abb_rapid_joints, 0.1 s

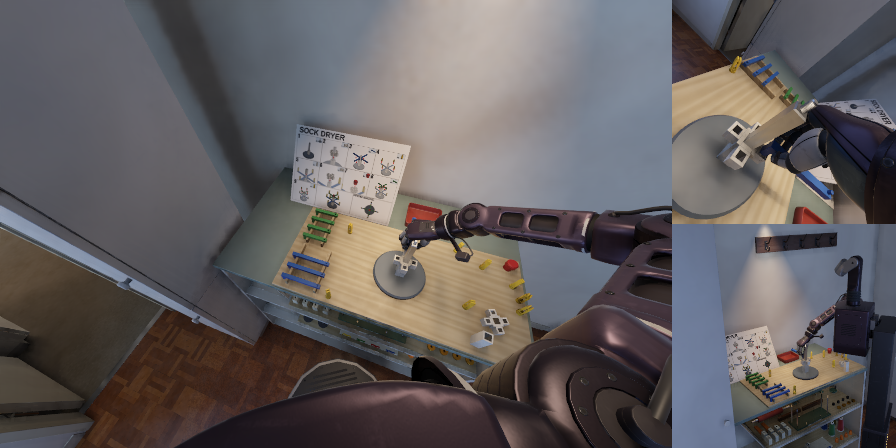R joints 81 76 -120 99 127 -23 -73, 414 -298 143, 8 0 -100, 50 86 4, 7, tips 13 30 104, 20 50 105, 5 50 106, -9 35 47, -18 35 43. Torso joints 898. Base. Camera 123 -18 711, 59 -12 -80, -20 -98 0
MoveAbsJ [80.9,75.7,-119.6,99.3,127.3,-23.2,-72.9], vmax, fine, tool0;
g_MoveTo 6.8;
Set_thumb [12.7,30.4,104.5];
Set_index [20.4,49.7,105.1];
Set_middle [5.4,49.8,105.6];
Set_ring [-8.6,34.9,47.1];
Set_little [-18.3,35.5,42.9];
Set_torso [898.4];
Set_base [0.0,0.0,0.0];

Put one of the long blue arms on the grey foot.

MoveAbsJ [79.2,75.2,-118.8,98.4,128.7,-22.6,-74.7], vmax, fine, tool0;
g_MoveTo 0.0;
Set_thumb [14.5,50.0,96.5];
Set_index [18.6,40.2,101.2];
Set_middle [5.1,40.3,100.5];
Set_ring [-8.6,35.1,46.9];
Set_little [-17.9,35.1,42.9];
Set_base [0.1,0.1,0.0];
